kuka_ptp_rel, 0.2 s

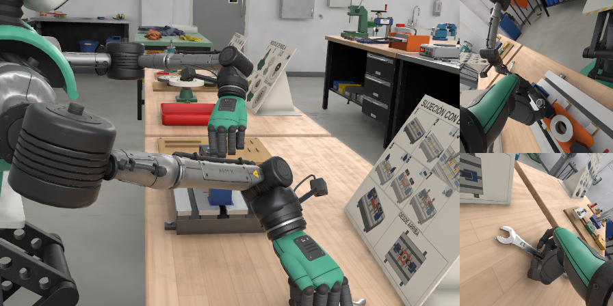R joints 63 87 -70 111 44 -83 106, 443 -507 -16, 0 -2 -100, 29 -96 2, 15, tips 17 26 106, 17 68 107, 6 43 74, -10 40 66, -22 39 60. L joints 97 17 -83 80 118 -76 -62, 456 -84 104, 1 -1 -100, 53 85 -1, 17, tips 15 -25 124, 15 -69 125, 6 -43 74, -10 -40 66, -21 -39 60. Torso joints 203. Base. Camera 32 -1099 437, 39 88 -27, 92 -39 4

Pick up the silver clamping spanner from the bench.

R: PTP_REL {A1 -0.30, A2 -0.19, A3 -0.19, A4 -0.13, A5 -0.27, A6 0.27, A7 0.33}
R: GRIP(15.3)
L: PTP_REL {A1 0.00, A2 -0.09, A3 -0.01, A4 -0.14, A5 0.01, A6 -0.03, A7 -0.04}
L: GRIP(16.7)
